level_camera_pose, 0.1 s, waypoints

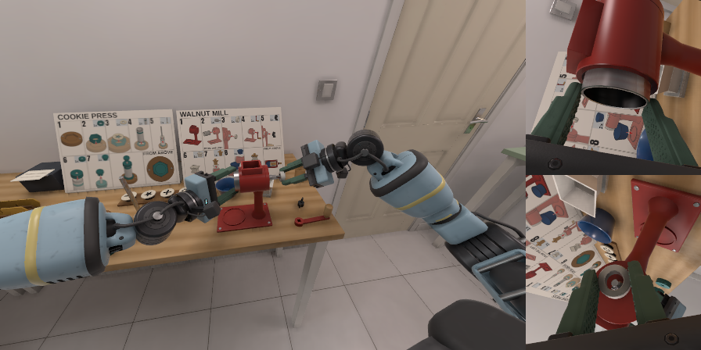R 66 283 422, -76 57 30, 13 59 -80, 29. L -86 284 399, 59 8 80, 3 99 -12, 58. Base. Camera 434, 0 55 83, 100 0 0
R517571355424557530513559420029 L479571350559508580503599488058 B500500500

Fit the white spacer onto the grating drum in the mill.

R513571355424558529513558420000 L479571350559508580503599488048 B500500499
